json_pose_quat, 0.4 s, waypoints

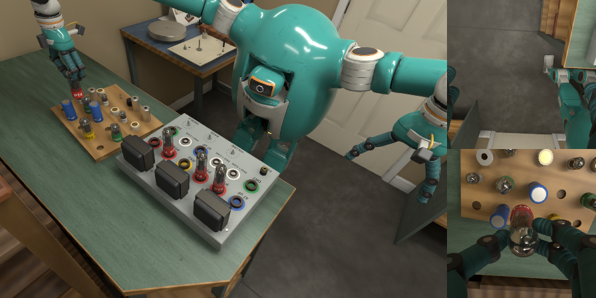R 535 -446 192, 0 1 -100, -13 99 1, 19, tips 0 -19 144, 12 19 146, -12 16 145. L 342 401 273, 0 0 -100, 0 -100 0, 126, tips 0 75 145, 12 -74 147, -12 -74 147. Base. Camera 824 298 650, -59 -35 -73, -61 79 11
{"right": {"position": [0.535, -0.446, 0.192], "rotation": [0.002, -0.067, 0.998, 0.003], "gripper": 0.019, "thumb": [0.000, -0.019, 0.144], "index": [0.012, 0.019, 0.146], "middle": [-0.012, 0.016, 0.145]}, "left": {"position": [0.342, 0.401, 0.273], "rotation": [0.000, 1.000, 0.001, -0.001], "gripper": 0.126, "thumb": [0.000, 0.075, 0.145], "index": [0.012, -0.074, 0.147], "middle": [-0.012, -0.074, 0.147]}, "base": [0.000, 0.000, 0.000]}

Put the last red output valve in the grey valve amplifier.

{"right": {"position": [0.516, -0.349, 0.192], "rotation": [-0.003, -0.178, 0.984, 0.007], "gripper": 0.004, "thumb": [0.000, 0.003, 0.134], "index": [0.012, -0.001, 0.138], "middle": [-0.012, 0.001, 0.139]}}
